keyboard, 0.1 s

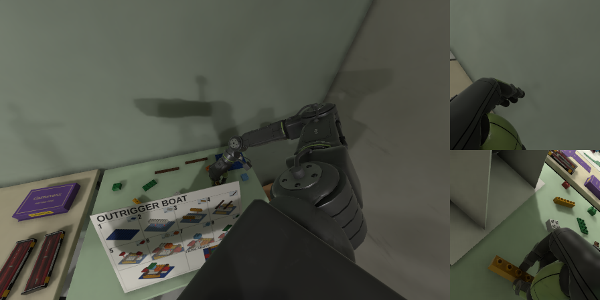R -25 636 389, 3 100 -7, -90 0 -44, 2, tips 15 35 124, 16 61 125, 6 44 65, -10 41 57, -21 40 52. L -528 133 151, 23 37 90, 97 -4 -23, 96, tips 15 12 123, 21 -106 124, 4 -106 125, -13 -107 122, -28 -104 102. Base. Head -50 46. Camera 689, 0 72 69, 100 0 0

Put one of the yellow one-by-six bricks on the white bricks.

R> d1 r7 w4 e3 x2 little 0 1 -1
